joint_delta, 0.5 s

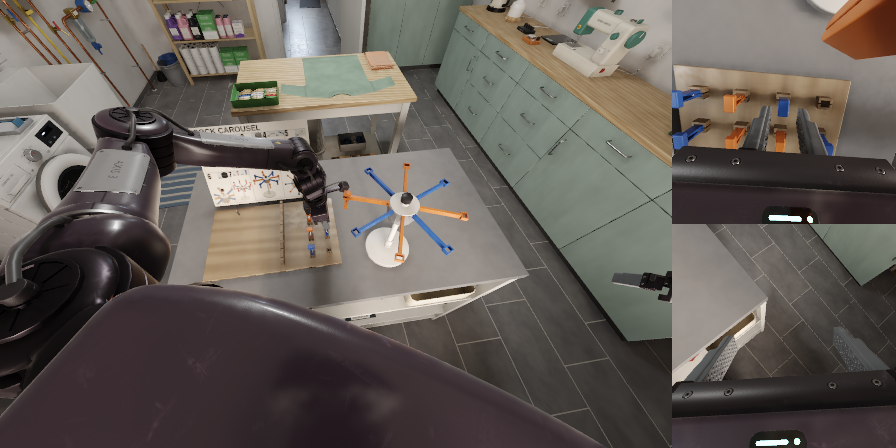R joints 27 119 -32 129 -51 -9 123, 431 -466 1224, 51 -23 -83, -12 -97 20, 110. L joints 82 48 -109 93 -56 -4 73, 495 213 974, 8 -15 -99, -87 -50 0, 29. Torso joints 913. Base. Head 22 57. Camera 120 25 1611, 50 20 -84, 37 -93 0

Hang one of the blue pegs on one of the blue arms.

R501500499500500500500500 L465480494461533494480471 B500500500 E501500
